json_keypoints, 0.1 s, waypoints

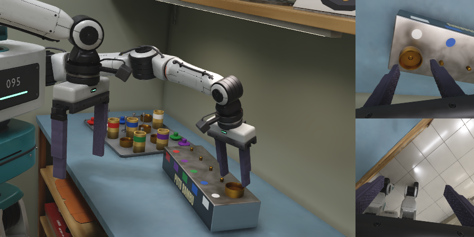R 424 -121 260, 0 0 -100, 0 -100 0, 128. L 658 272 136, 13 27 -95, -91 42 0, 65. Base. Camera 911 -870 637, -34 89 -29, 92 38 9
{"right": {"points": [423.9, -121.2, 380.2, 423.9, -47.2, 260.3, 423.9, -195.2, 260.2]}, "left": {"points": [642.7, 239.1, 250.3, 619.5, 289.7, 135.8, 696.8, 253.9, 136.0]}, "base": [0.0, 0.0, 0.000]}

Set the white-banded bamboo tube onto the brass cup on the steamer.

{"right": {"points": [423.4, -121.9, 380.5, 423.4, -47.8, 260.5, 423.5, -195.8, 260.4]}, "left": {"points": [609.5, 285.5, 267.7, 587.2, 335.3, 153.4, 661.0, 301.5, 153.1]}}
